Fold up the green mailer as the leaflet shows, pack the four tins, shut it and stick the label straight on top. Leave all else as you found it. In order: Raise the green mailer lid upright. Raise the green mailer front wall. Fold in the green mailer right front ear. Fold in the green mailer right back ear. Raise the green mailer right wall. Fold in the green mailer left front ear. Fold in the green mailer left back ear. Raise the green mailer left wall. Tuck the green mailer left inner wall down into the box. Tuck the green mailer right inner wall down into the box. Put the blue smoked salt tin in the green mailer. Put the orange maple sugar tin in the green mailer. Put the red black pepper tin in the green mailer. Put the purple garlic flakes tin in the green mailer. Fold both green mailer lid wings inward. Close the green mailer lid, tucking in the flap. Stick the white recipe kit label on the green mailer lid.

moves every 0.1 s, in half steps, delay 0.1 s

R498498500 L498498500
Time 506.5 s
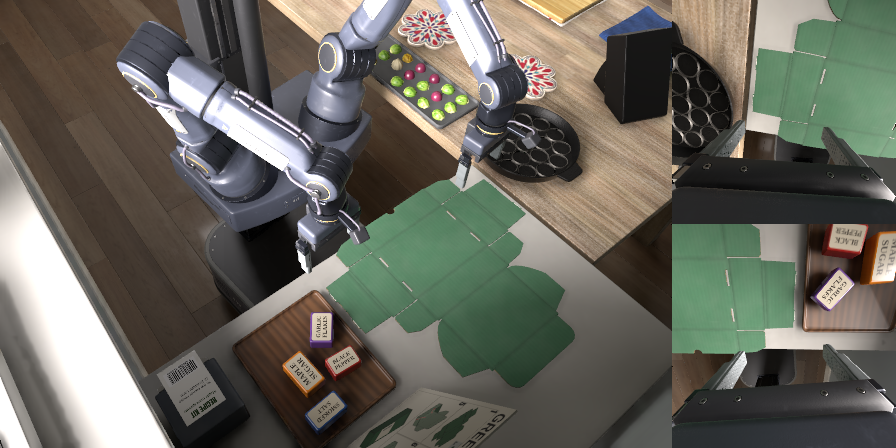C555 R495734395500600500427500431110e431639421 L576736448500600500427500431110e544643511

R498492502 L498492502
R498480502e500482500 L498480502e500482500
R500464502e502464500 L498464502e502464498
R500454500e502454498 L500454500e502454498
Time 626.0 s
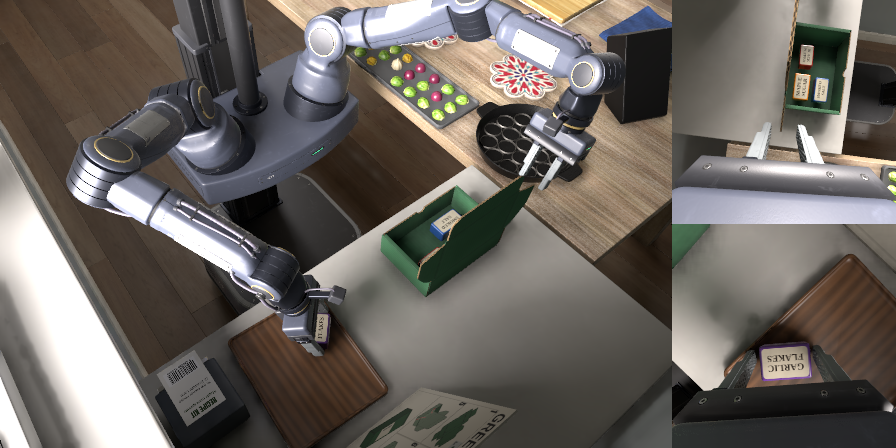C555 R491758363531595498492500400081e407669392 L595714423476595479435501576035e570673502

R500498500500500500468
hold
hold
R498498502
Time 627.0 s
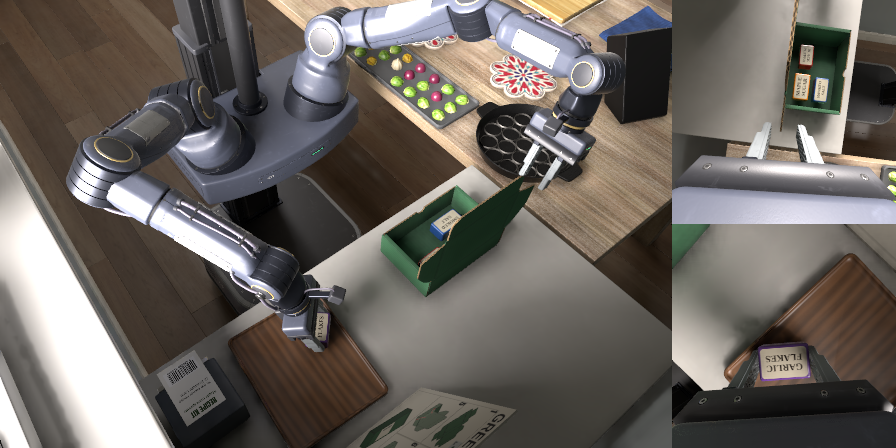C555 R491757363531595498492500400064e406668393 L595714423476595479435501576035e570674502

R511398512500506500500
R526410525500512500500
R547440547500522500500
R561470565500532500500
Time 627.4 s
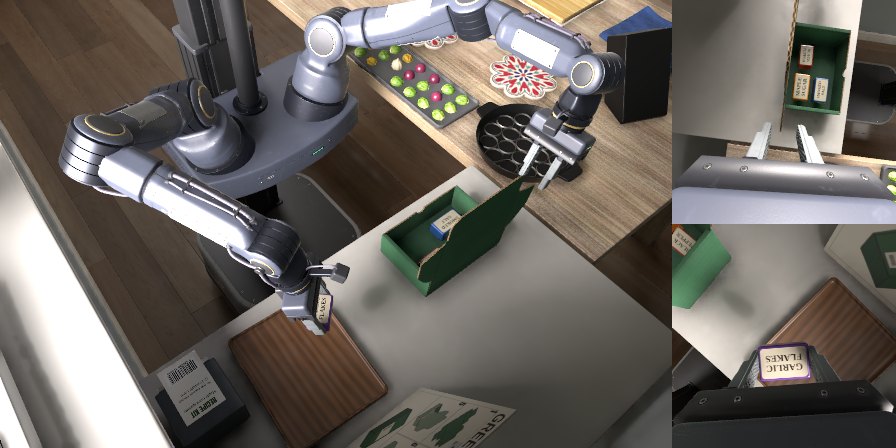C555 R495738367531595496485500401064e408657399 L595714423476595479435501576035e570674502

R569490573500536500500
R571496575500536500500e569478516
R571498573500536500500e573484515
R568498571500536500500e578486520
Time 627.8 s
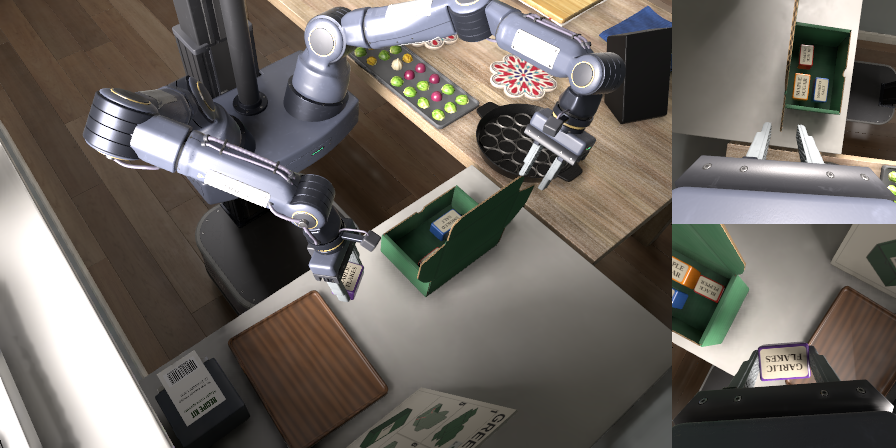C555 R509736382528595488461500408064e422652403 L595714423476595479435501576035e570674502

R571496575500536498500e583488525
R571498575500536500500e585494527
R569498573500536500500e588498530
R569500573500536500500e589502534
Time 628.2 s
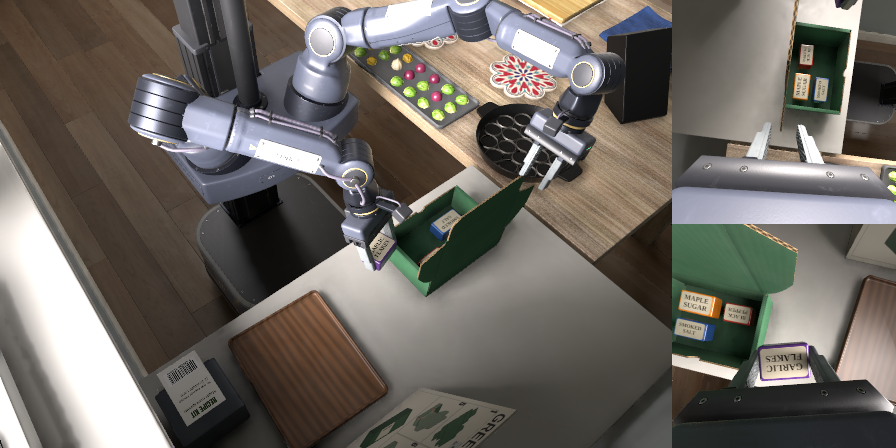C555 R525736398524595481438500422064e440649410 L595714423476595479435501576035e570673502

R568508567500532498500e587512535
R566520558500528498500e584522531
R554542540500518498500
R539562520
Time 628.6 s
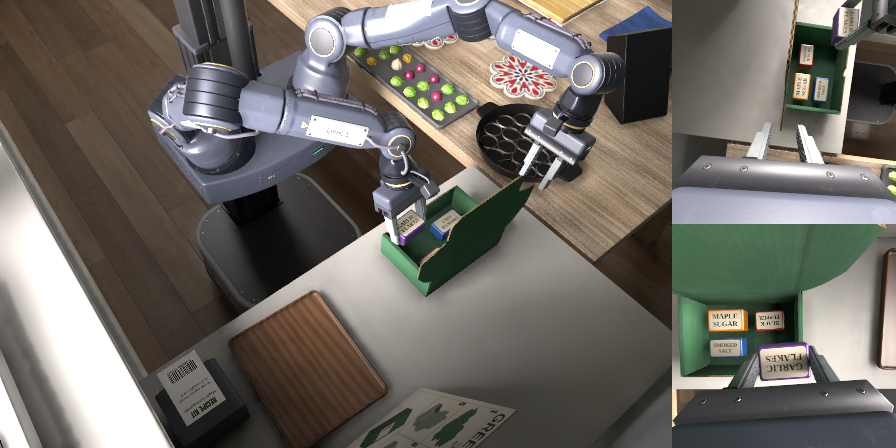C555 R539739411519595476422500437064e458653416 L595715423476595479435501576035e570674502

R520578506
R506580501
R498566500
R496542501500500500500
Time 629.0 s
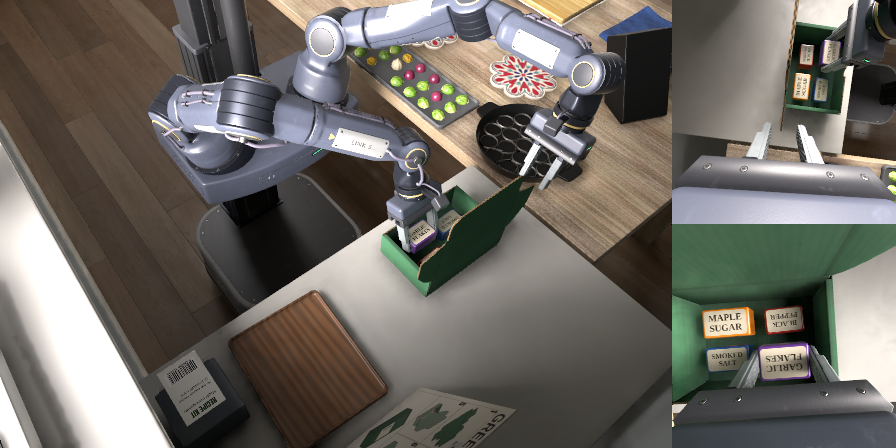C555 R543755412519595476421500438064e465660416 L595715423476595479435501576035e570674502

R496522501
hold
hold
R498500500500500500510
hold
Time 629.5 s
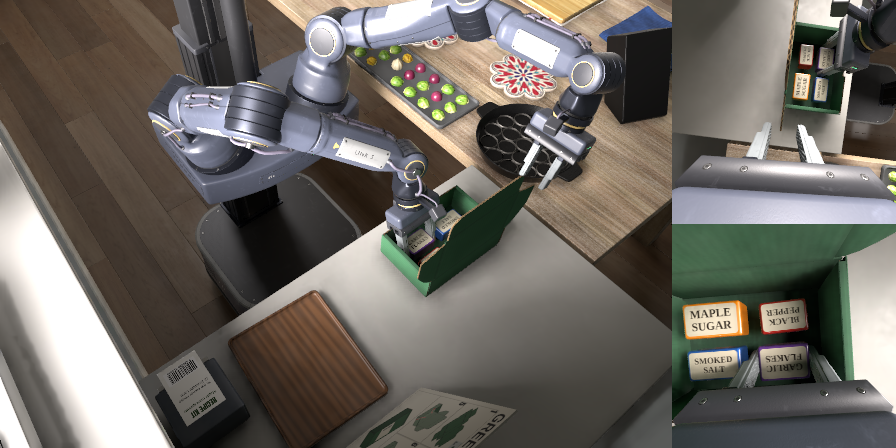C555 R543759413519595476421500438064e466661416 L595714423476595479435501576035e570674502

hold
hold
hold
hold
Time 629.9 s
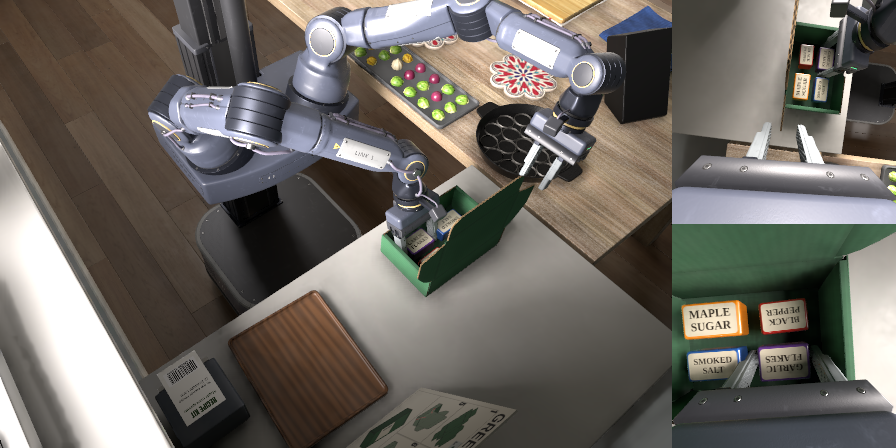C555 R543759413519595476421500438074e466662416 L595715423476595479435501576035e570674502

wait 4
R496494501
R493468506e487490497
R490440512
R486424513
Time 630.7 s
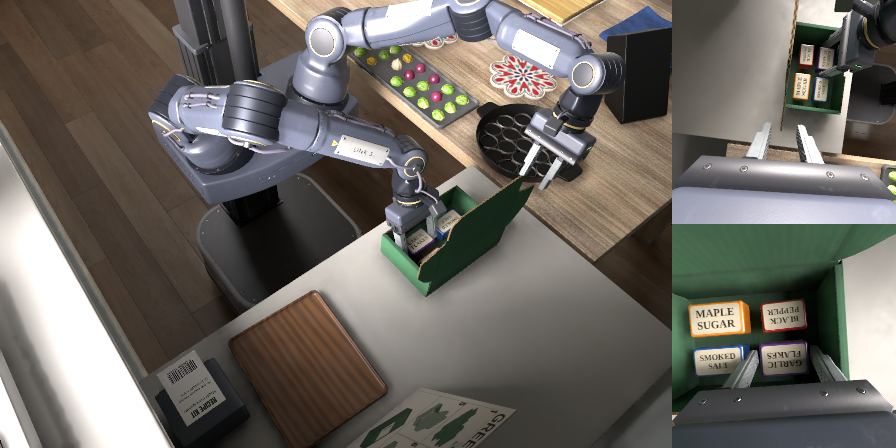C555 R542753414519595476421500438074e464659416 L595715423476595479435501576035e570674502

R487426515
R492456510
hold
R498498498
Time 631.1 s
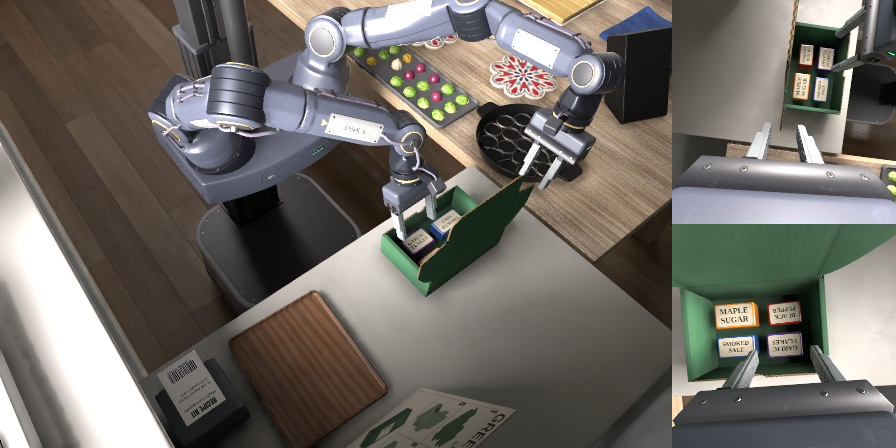C555 R541744416519595476421500438074e460654418 L595714423476595479435501576035e570674502

hold
R493494495500500500460 L496498501500500500495
R478468476500496500460
R462442455502488498460
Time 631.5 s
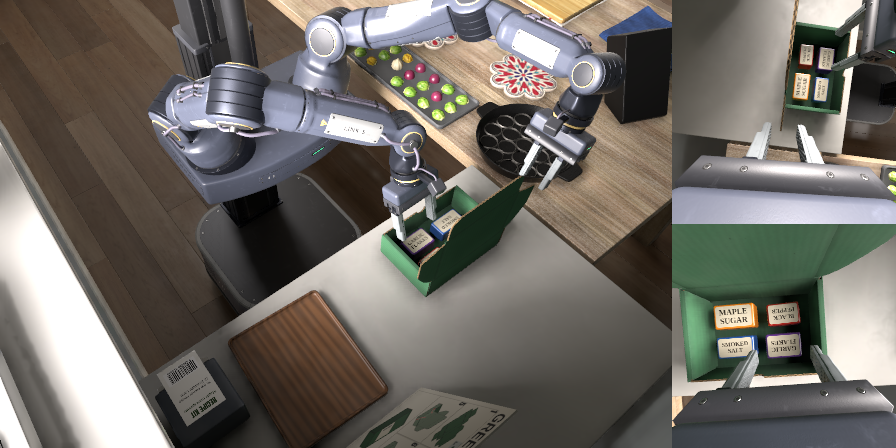C555 R539741413519595476422500437071e457652417 L595715423476595479435501576035e570674502

R461440451502478498460
R469454460502468498474
R477464468502462498500e446504467
R479468470503462497500
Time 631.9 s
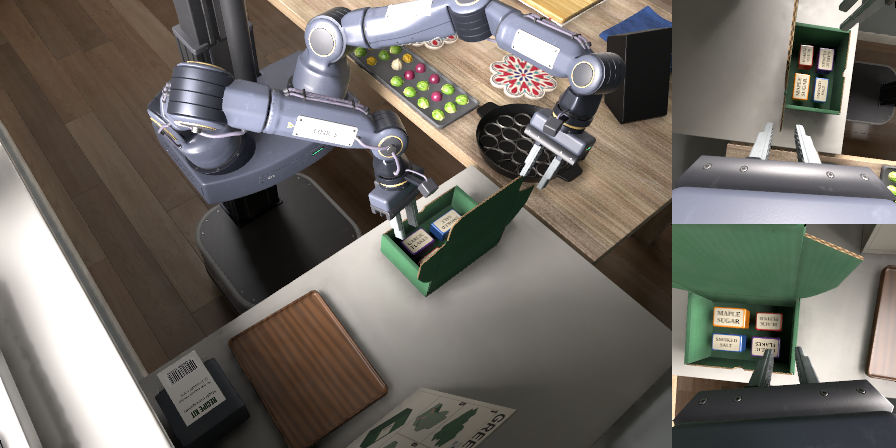C555 R533730404526595482437502422030e443649411 L595715423476595479435501576030e570674502

R480470472503464497500
R480470474503462495500
R480472474501462496500
R480470472501462496500
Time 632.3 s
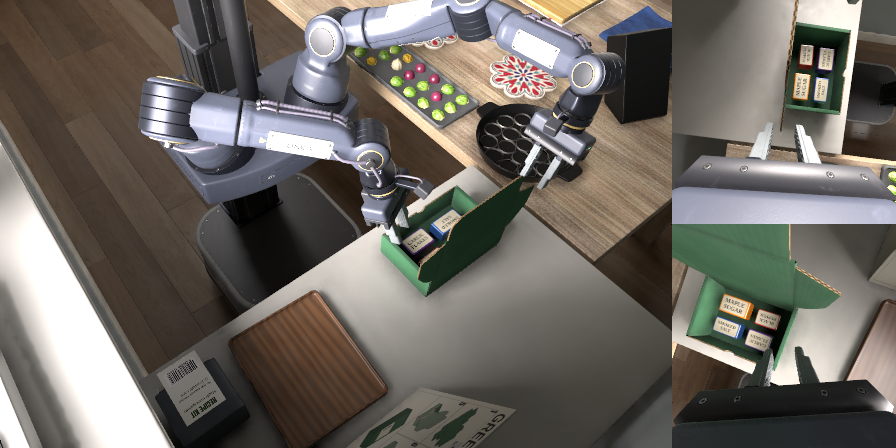C555 R529724398532595492461505408030e434651406 L595715423476595479435501576030e570674502

R480470474502462498500
R480472474503462497500
R484474475503462495500
R488478474501464494500
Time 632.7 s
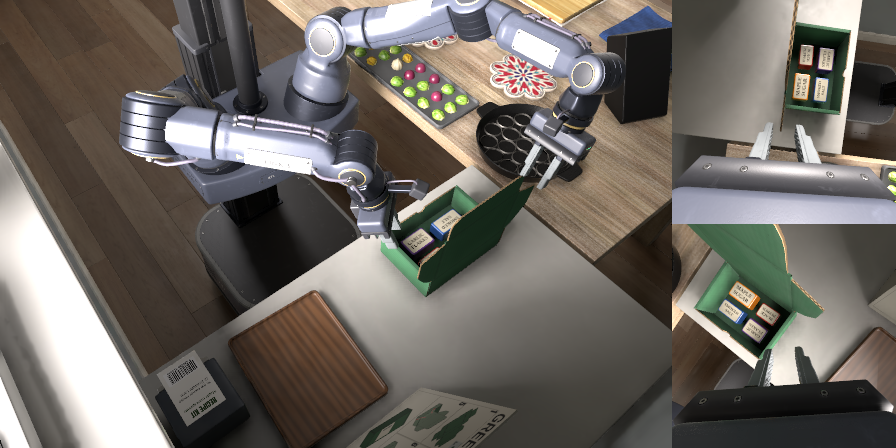C555 R525719392535594503488508401030e428655401 L595715423476595479435501576030e570674502

R495482475500464492500
R498488474502464489500e492540471
R504492472501464485500e498546470
R509494474501464485500e502546473
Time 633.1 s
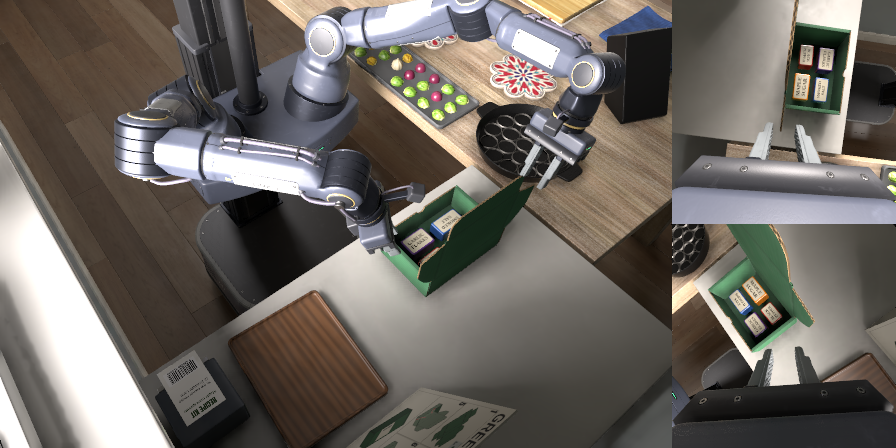C555 R525716386540591514515508402030e425662396 L595715423476595479435501576030e570674502

R513498475501466484500
R517502474500466482500
R521504473500468482500
R523504473500468482500
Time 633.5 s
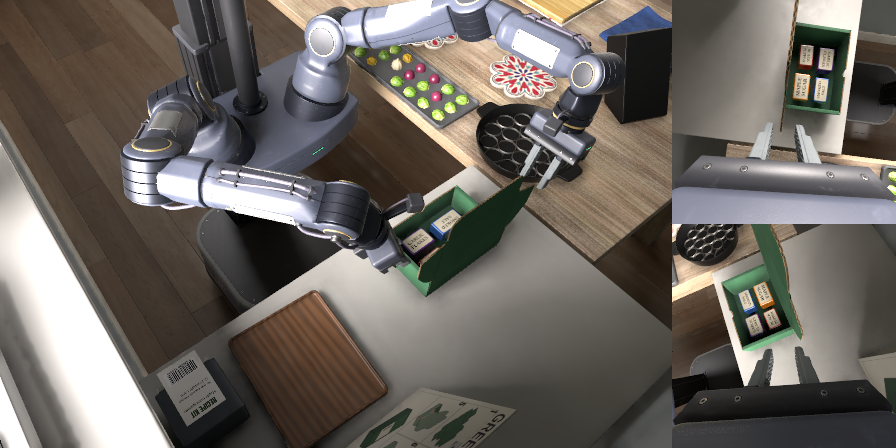C555 R529716381546585525540506409030e428671391 L595714423476595479435501576030e570673502

R521504475502468479500
R520504477502470481500
R511504485499482488500
hold
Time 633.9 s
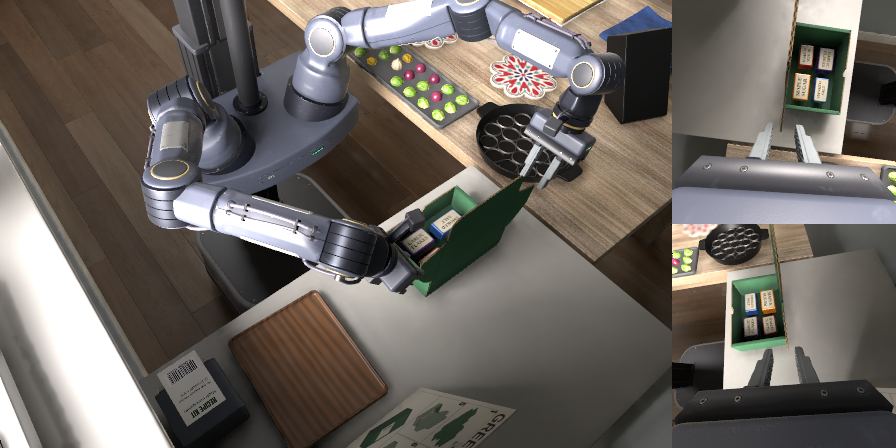C555 R533717376550579536558501418030e434680389 L595715423476595479435501576030e570673502

hold
R498496502500500500500
hold
hold
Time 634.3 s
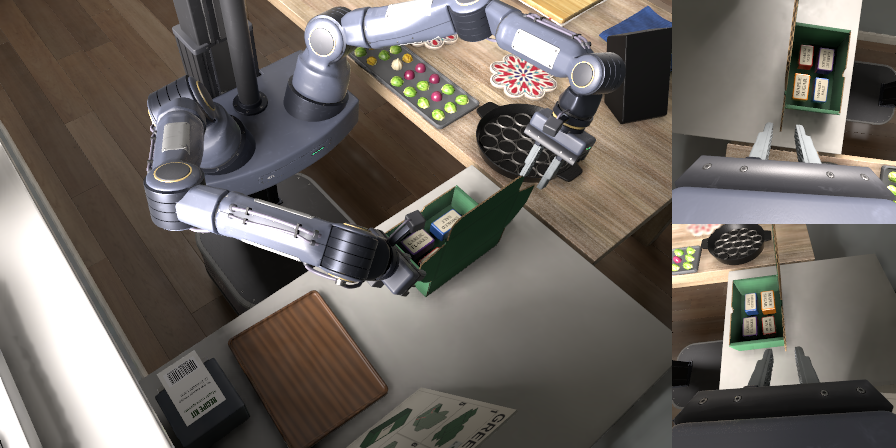C555 R533717376550579536558500419030e434680389 L595714423476595479435501576030e570673502

hold
Le496496493
Le490484492
Le486476491
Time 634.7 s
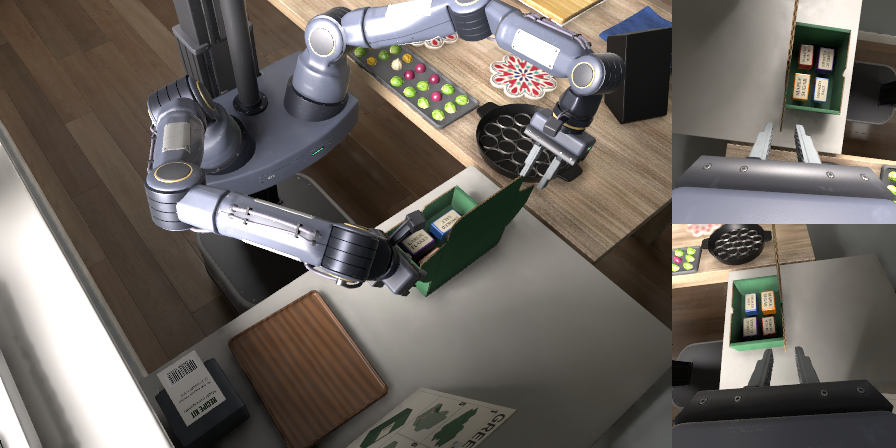C555 R533717376550579536558500419030e434680389 L595715423476595479435500576030e569672502

Le483474487
Le483476487
Le481476486
Le483478485
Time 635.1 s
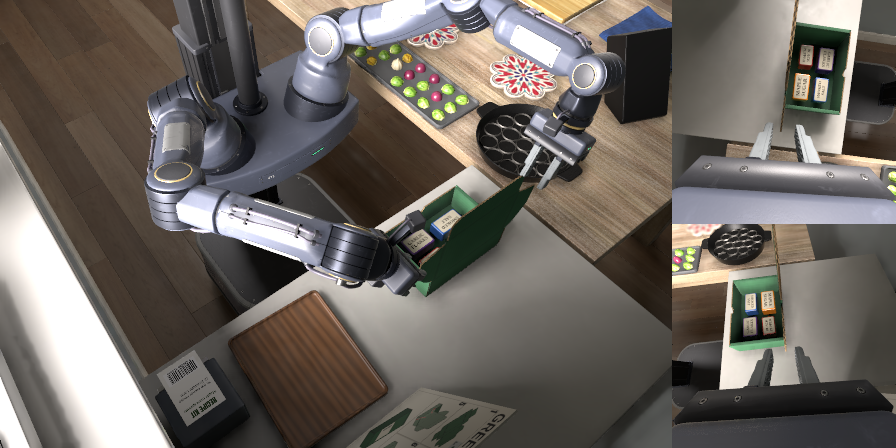C555 R533717376550579536558500419030e434680389 L595715423476595479435500576030e565666500

Le482482483
Le482482481
Le480482482
Le481486479
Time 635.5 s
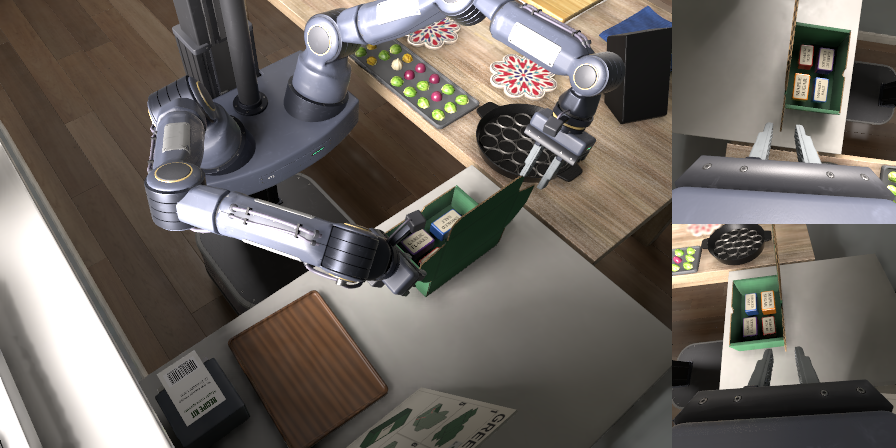C555 R533717376550579536558500419030e434680389 L595714423476595479435501576030e561661498

Le484490481
hold
L498498502
hold
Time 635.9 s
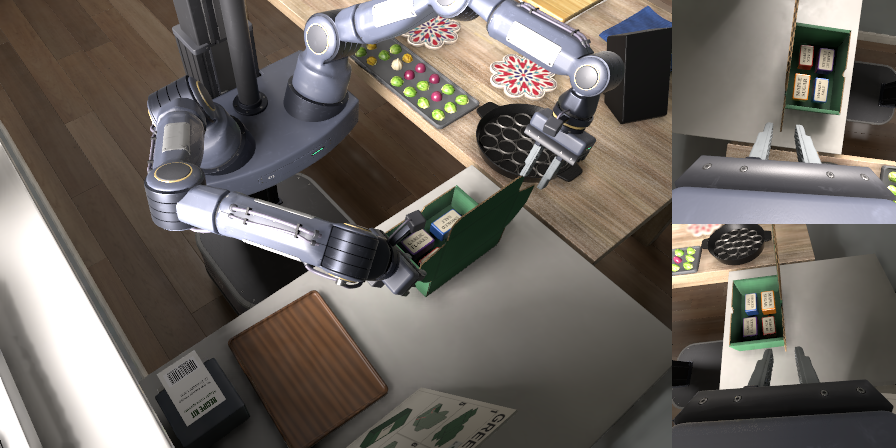C555 R533717376550579536558500419030e434680389 L595714423476595479435501576030e558659496

hold
hold
Re507492503
Re506472511
Re508460517
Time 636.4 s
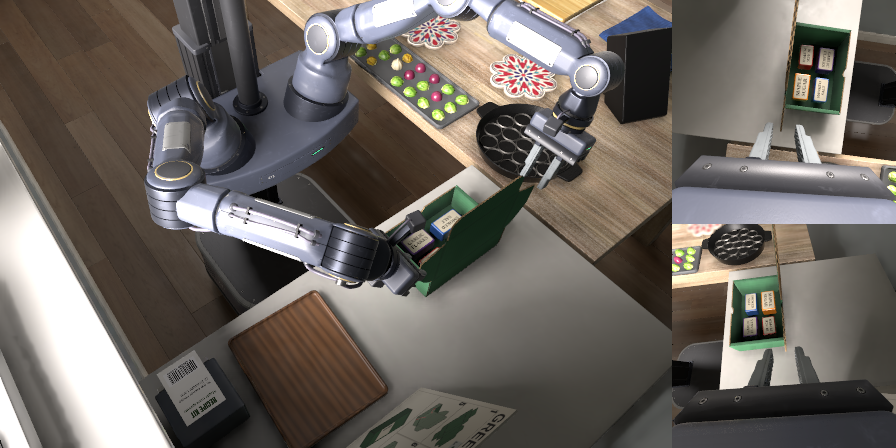C555 R533717376550579536558500419030e434677390 L595714423476595479435501576030e559659496

Re510460518
Re514464519
Re517466521
Re517468521
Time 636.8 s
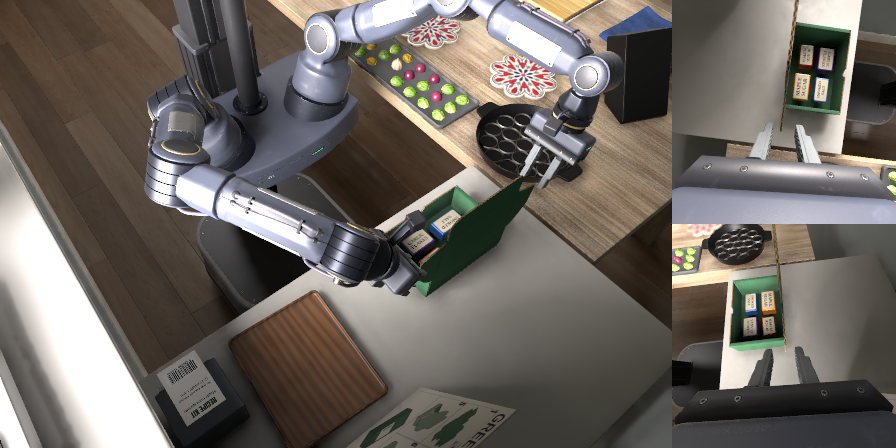C555 R533717376550579536558500419030e436669394 L595715423476595479435501576030e559659496

Re519470521
Re521472522
Re523474524
Re525476523
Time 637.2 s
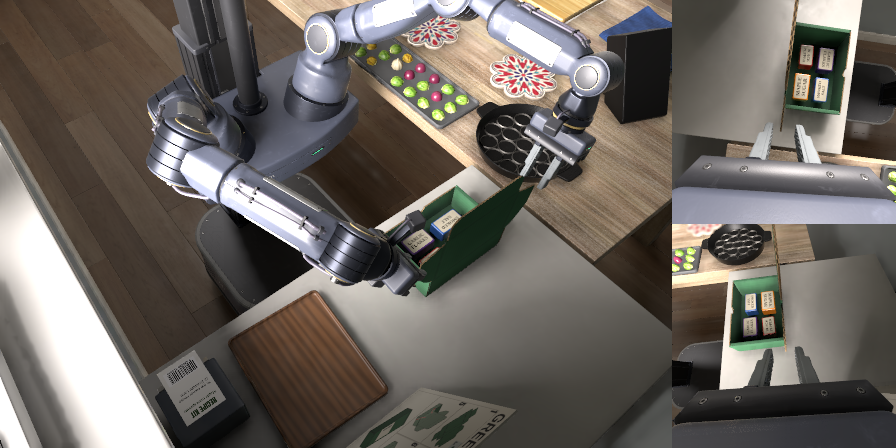C555 R533717376550579536558500419030e439662399 L595715423476595479435501576030e559659496

Re525478523
Re527482523
Re523488520
hold
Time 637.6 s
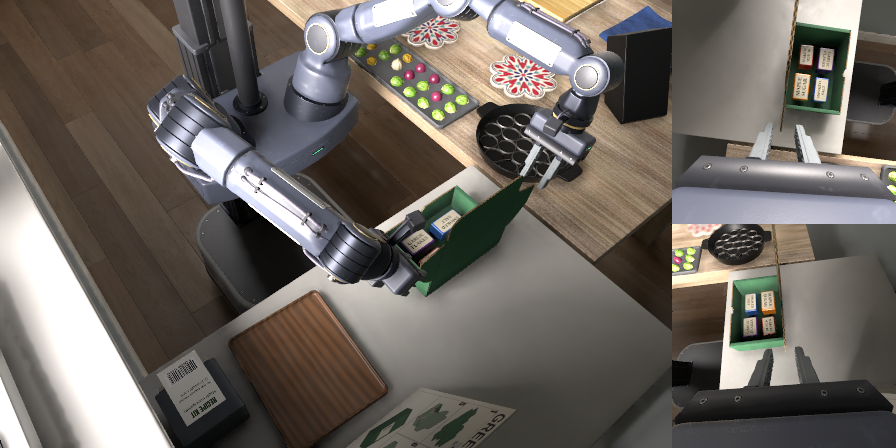C555 R534717376550579536558500419030e444658404 L595715423476595479435501576030e559659496

hold
R510520508502500502500 L495516497504504501500
R524542515 L492538491506508501500
R531554522 L487556488
